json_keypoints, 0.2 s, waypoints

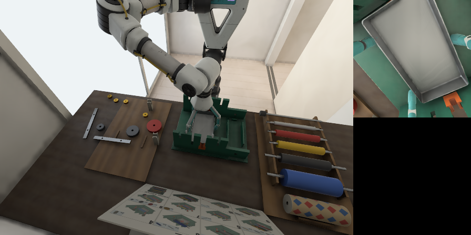R 492 -20 39, 0 0 -100, 86 51 0, 127, tips 0 -68 200, 63 37 200, -60 34 199. Base. Camera 940 1 644, -61 -17 -77, -22 97 -4
{"arm": {"points": [492.8, -19.6, 159.2, 428.9, -57.2, 39.6, 555.5, 17.7, 38.9], "thumb": [0.0, -68.3, 200.3], "index": [62.9, 36.7, 200.0], "middle": [-59.5, 34.4, 199.1]}, "base": [0.0, 0.0, 0.000]}

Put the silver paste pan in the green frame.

{"arm": {"points": [491.7, -19.5, 158.3, 428.0, -56.9, 38.4, 554.9, 18.1, 38.1], "thumb": [0.0, -69.2, 200.3], "index": [63.3, 36.4, 200.0], "middle": [-60.4, 34.1, 199.1]}, "base": [-0.1, 0.1, 0.000]}
